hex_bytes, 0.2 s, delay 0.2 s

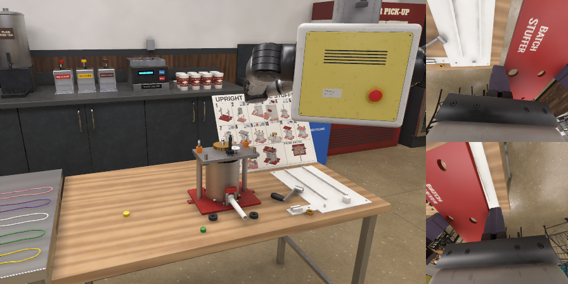R 643 320 1346, -21 98 -7, 93 22 28, 0. L 505 322 1290, 22 97 7, 93 -23 29, 0. Base. Camera 631, 0 33 95, 100 -1 0

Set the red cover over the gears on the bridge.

800800800800800800FFF800800800800800800FFF800800854
